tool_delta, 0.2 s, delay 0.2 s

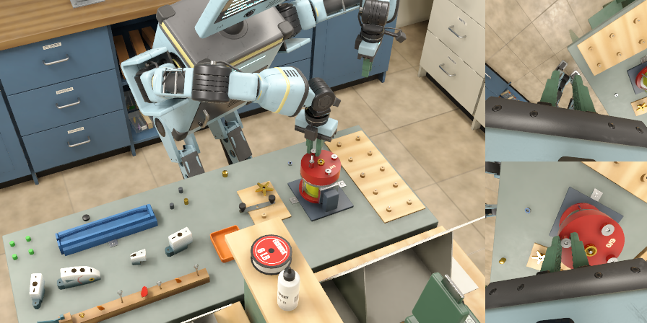R 184 1289 1321, 0 100 -1, 87 0 -49, 17. L 364 1204 1588, 0 100 0, -40 0 -92, 23. Base. Camera 1424, -1 71 70, 100 2 0

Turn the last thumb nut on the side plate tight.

R499499500500500500515 L500500500500500500500 B500500500
